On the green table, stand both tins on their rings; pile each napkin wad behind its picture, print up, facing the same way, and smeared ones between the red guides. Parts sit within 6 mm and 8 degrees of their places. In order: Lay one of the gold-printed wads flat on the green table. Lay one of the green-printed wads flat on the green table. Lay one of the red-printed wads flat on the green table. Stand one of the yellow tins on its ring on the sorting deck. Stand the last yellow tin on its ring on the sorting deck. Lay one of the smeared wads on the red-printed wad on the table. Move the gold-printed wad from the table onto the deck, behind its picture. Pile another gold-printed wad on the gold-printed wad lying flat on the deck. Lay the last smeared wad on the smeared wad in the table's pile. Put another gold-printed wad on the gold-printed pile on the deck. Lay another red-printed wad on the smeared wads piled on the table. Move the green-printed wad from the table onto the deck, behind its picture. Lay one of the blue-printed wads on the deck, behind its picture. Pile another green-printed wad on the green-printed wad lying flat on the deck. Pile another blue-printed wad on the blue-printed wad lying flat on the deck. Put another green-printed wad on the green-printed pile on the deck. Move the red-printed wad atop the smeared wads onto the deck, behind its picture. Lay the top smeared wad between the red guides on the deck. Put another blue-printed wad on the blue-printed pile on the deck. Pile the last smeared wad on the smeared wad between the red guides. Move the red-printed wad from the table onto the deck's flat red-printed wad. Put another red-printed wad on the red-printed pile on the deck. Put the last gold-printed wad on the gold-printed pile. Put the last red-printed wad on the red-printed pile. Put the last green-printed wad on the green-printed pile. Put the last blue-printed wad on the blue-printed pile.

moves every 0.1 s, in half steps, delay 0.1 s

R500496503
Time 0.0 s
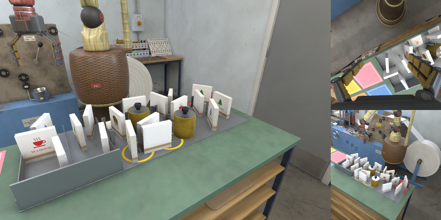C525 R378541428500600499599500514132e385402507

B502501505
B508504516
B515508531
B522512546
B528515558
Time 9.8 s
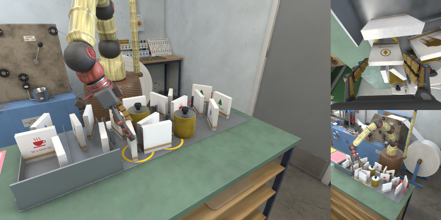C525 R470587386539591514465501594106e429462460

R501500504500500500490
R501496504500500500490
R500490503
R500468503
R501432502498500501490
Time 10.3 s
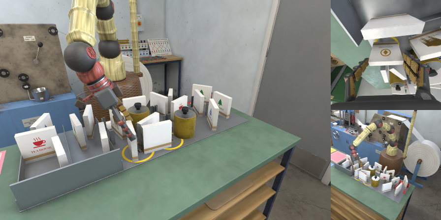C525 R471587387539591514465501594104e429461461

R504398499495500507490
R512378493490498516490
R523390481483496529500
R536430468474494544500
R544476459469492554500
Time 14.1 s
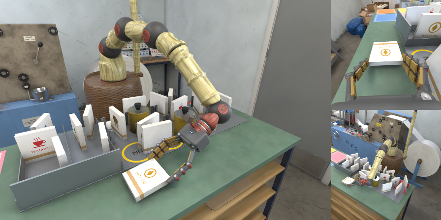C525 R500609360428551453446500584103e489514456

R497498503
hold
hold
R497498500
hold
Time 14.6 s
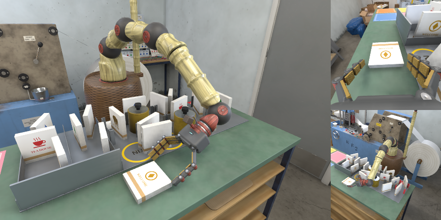C525 R500609360428551453446500584132e489515456

hold
hold
R497490503
R497480503
R497452503499500498500
R497424503499502496500
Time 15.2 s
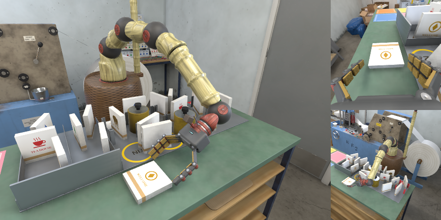C525 R500608360428551453445500584132e489514457

R495388507496504488500
R493370516491510479500
R491378528483520460500
R490408539476530445500
R490442544474536436500
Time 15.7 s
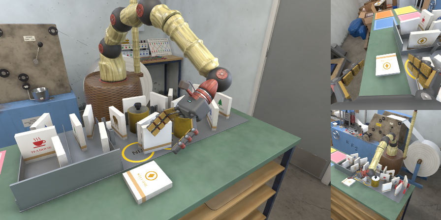C525 R499581363434559453453516587132e482487463

R489470547477540434500
R488486546481542435500
R491490546484544436500
R491492546490548436500
R489490547494548435500
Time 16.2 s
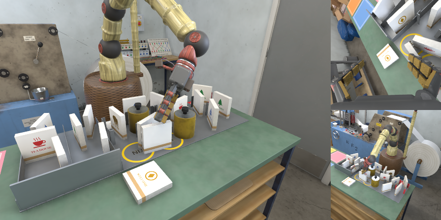C525 R497572375460581457506549587132e465464476

R489492547497550436500
R489492547501552438500
R489492547505554439500
R491492546508554440500
R492506540511546447500
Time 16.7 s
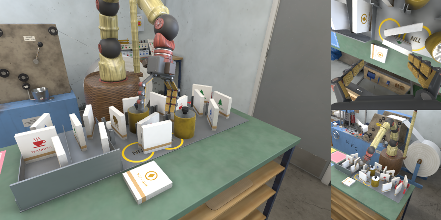C525 R496570388493593465569530566132e449451487

R492520532511536460500
R495526519508524475500
R498520510504512486500
R497510505
hold
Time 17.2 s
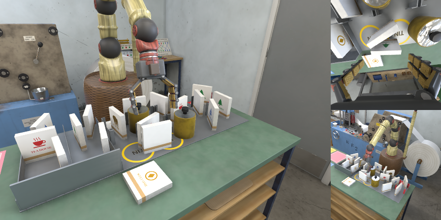C525 R495574395514594470590500543132e442448490

hold
R498502501
R500508500502498499500
R498524501
R497538500
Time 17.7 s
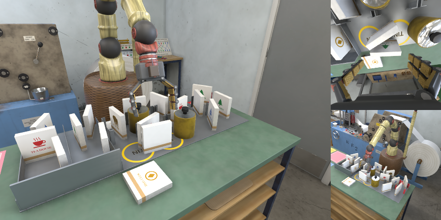C525 R495576395515594471590499543132e442449489

R498546501
R498542501498500501460
R497528503498500501460
R497510503500500500460
R497500503
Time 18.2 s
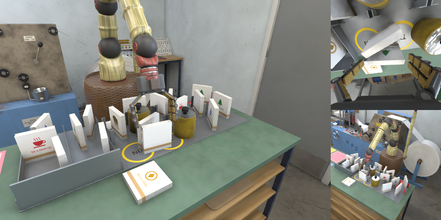C525 R495587395514595471590500543132e445453484

R497498503499500498460
R497498500499500498460
R497498500500500500490
R498498501500500500490
R498500501500500500490
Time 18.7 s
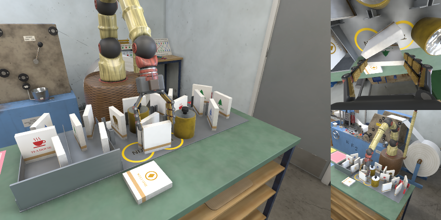C525 R494587395515594470590499543109e445453484

R498500501500500500490
R498500501500500500490
R497500503500500500490
R498498501502500499490
R501490502503502497500
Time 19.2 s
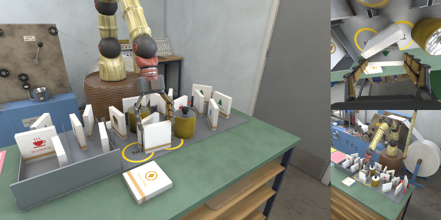C525 R495587395515594470590499543107e445453484

R508478501508506494490
R527440501517516483490
R547404501528528475490
R566378498539540466490
R577376500551546461500
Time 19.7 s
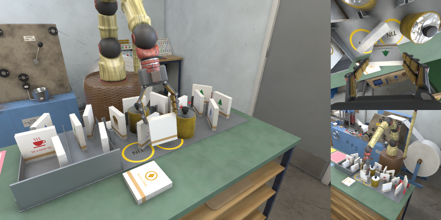C525 R501576395522595480594485531104e443450485

R584402499557546462500
R584442499560544467500
R582488500563542470500
R580520500563542472500
R578558501565540476500
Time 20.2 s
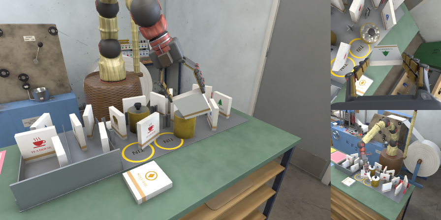C525 R523556395548587513586456475103e446455473

R579582503568538479500
R578596504570534482500
R579592503570532485500
R571596502565526488500
R559600503558520492500
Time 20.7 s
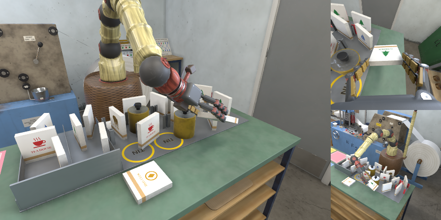C525 R545578395569560541563477426103e457484449

R538594505541514493500
R519580505522510495500
R504550505
R498524504
R498506501
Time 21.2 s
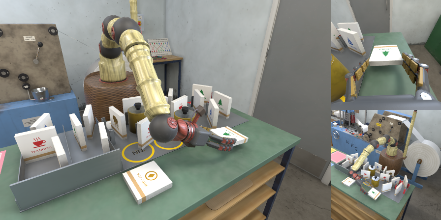C525 R554601395576542550555500416103e463511439

hold
hold
hold
R497496503
hold
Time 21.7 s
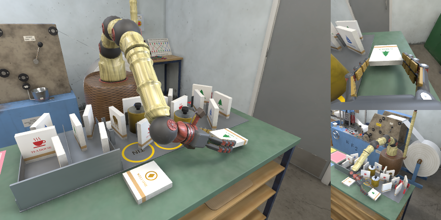C525 R554602395576542549554499416103e463512439

hold
R498496504
hold
hold
hold
R496494498503500495500
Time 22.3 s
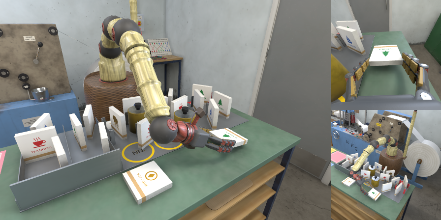C525 R554602395576542549554499416103e463512439

R491496495507500489500
R491504495507500487500
R492512496507500489500
R497526500505502493500
R498532501502502496529
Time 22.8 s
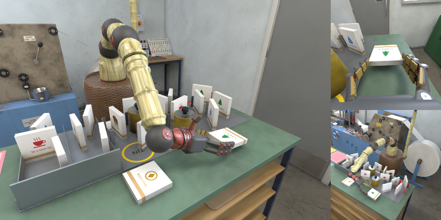C525 R553603394579534551555499416103e462518437

R498524501
R498510501
R498500501498500501500
hold
hold
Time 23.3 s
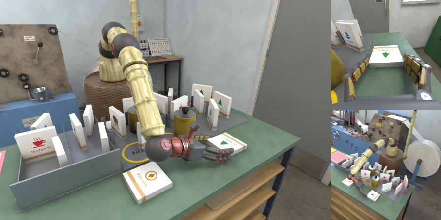C525 R553609394580533551554499416113e462524436

hold
hold
hold
R497496503
R497494503
R494486502501500502500
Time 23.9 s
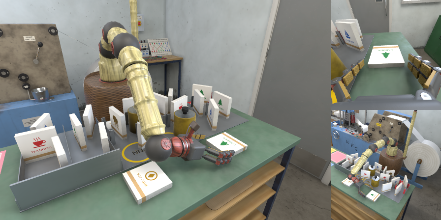C525 R553609394579533551554499416132e462524436

R488472504502500509500
R471434505505502525500
R454396509507504541500
R435382512508508555500
R420392516511510568500
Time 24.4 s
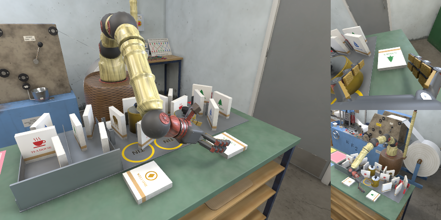C525 R546594395572547550550515414132e459506439

R417416516511512574500
R420442513507514572500
R420458513504516572500
R419458511501518571500
R419458514498520571500
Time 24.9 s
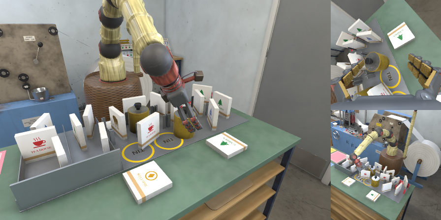C525 R524576399538580546515544411132e456476451

R419458514495522571500
R419464514491524569500
R419472514489524568500
R416498514484524569500
R417522516481524569500
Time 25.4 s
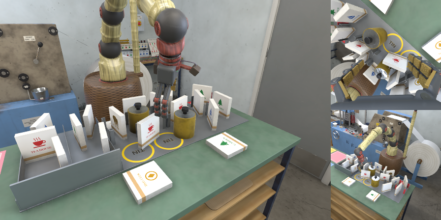C525 R503568402493593537467532411132e458465461

R428540512481522559500
R444546510484516547500
R462534507488508530500
R480518504494504515500
hold
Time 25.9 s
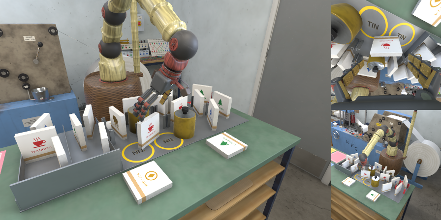C525 R488578405461588528445502417132e463467463

R494500502500500503500
hold
hold
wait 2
R497498500
hold
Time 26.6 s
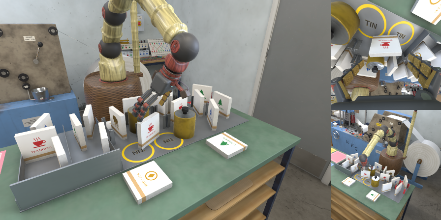C525 R488578405459587528445500417132e464468463

R497498500
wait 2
R495500504
R495506507
R497522505
R498538501
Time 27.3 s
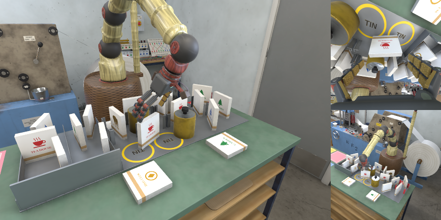C525 R488579405459587528444500417132e464468463

R498546501
R498544501499500498460
R497528503499500498460
R494512502499500498460
hold
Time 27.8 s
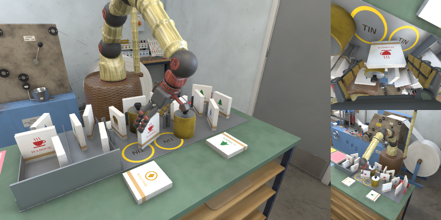C525 R488590405459587528444500417132e466473460

hold
R498496501500500500460
R498498501500500500460
R498498501500498500460
R498498501500498500490
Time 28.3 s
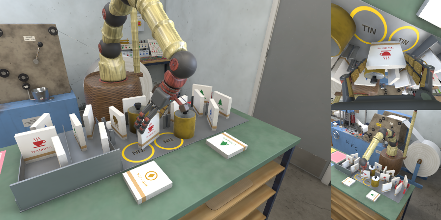C525 R488591405459587527444500417114e466473460

R497498500500500500490
R496498501500500500490
R496500501500500500490
R497500503500500500490
R497500503500500500490
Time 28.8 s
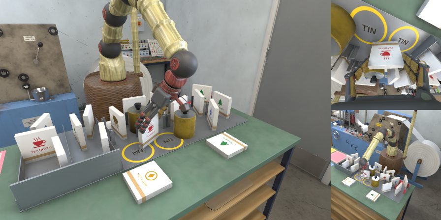C525 R488591405459587527445500417104e466473460

R497500503500500500490
hold
hold
R497496500502498496500
R502486496504496492500
R511462486508490478500
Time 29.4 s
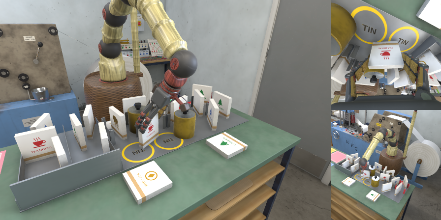C525 R488590405460587527446501416103e466473460

R523436474514482463500
R532418464517474448500
R537418457516468438500
R541442452514466435500
R542476453511466434500
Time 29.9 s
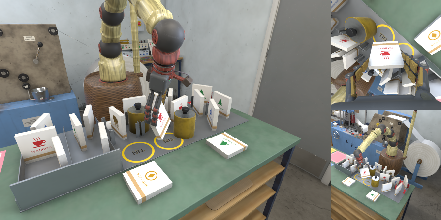C525 R495575397487594532469527409103e457467459

R543506455507466432500
R543520455504468432500
R540528454499470432500
R540538457495472430500
R542562456490474428500
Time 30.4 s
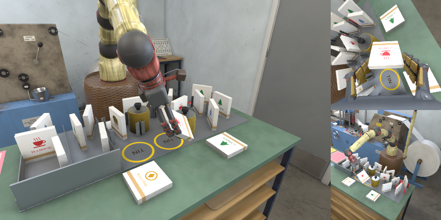C525 R509576383535584541525534409103e450477448

R542588456489476429500
R537602463488480438500
R530594470488486450500
R519562485490494469500
R507530497495498484500
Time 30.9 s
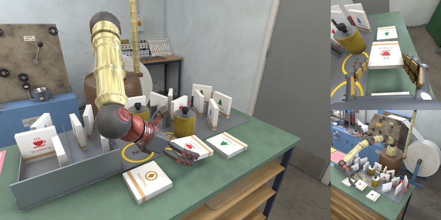C525 R518599372566560545554503416103e446506432

R503506503
hold
hold
hold
hold
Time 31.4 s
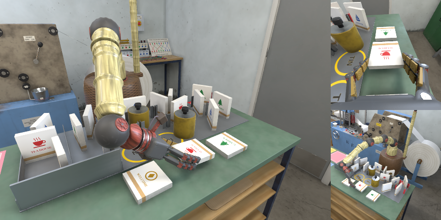C525 R519602372568558544555499416103e445511431

hold
R501496504
R502496506
hold
hold
R500496503
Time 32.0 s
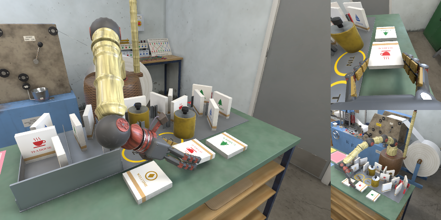C525 R519602372568558544555500416103e446511431

hold
R497500500499502498500
R496508498
R497520500
R500530503498500501529
R500526503
R500512503
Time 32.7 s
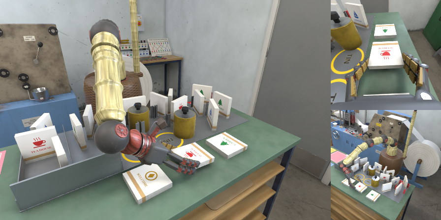C525 R519605371569558544554499416103e446515430

R500502503
hold
hold
hold
hold
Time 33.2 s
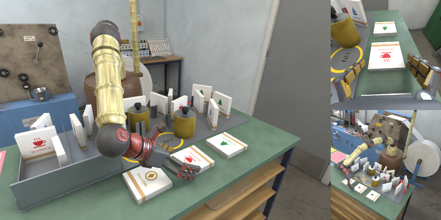C525 R519609371569558543554499416128e446516430

hold
R495480509497500500500
R488462517491496502460
R472444538479488506460
R456438564468480511460
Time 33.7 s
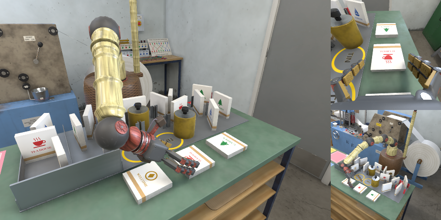C525 R517604373567561542556495417132e445510432

R443436579460474514500
R437444587457468520460
R433448593456464522460
R430446595456460525460
R427444598457456527461
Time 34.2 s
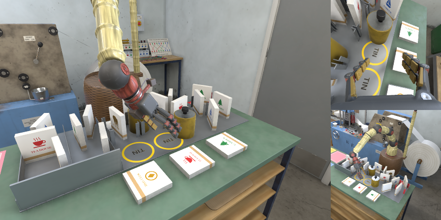C525 R500590395548583528576476440099e442472453

R424442600461454529500
R424442603464452532500
R423440601466450535500
R429444594471452534500
R439450580478460530500
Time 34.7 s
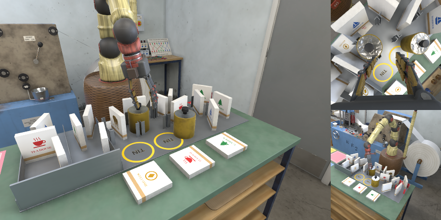C525 R480575422516598507598485485065e436444489

R456466557486472524500
R474480529493484513500
R488492510498492507500
hold
hold
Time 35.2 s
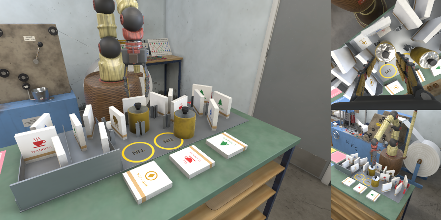C525 R472569433501600498600499505065e431437507

hold
hold
hold
hold
R497498500
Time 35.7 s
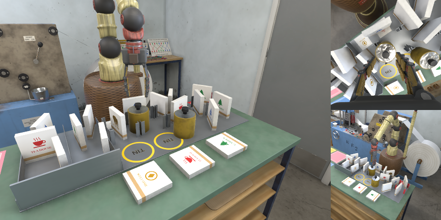C525 R472569433501600499600499505065e431437507

Re513478471
R496496501
R496496501
Re514478473
hold
hold
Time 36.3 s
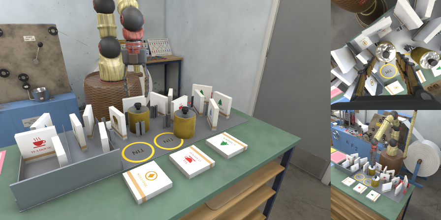C525 R472569433501600499600499505065e431437507

R499502498503500500500
R499510498
R499528498
R498546501
R497554503
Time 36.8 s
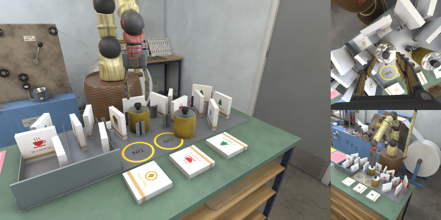C525 R472574432501600500600499505065e432438504

R497550503500498500460
R497534503500498500460
R498516501499500498460
R497502500
R496498501499500498460
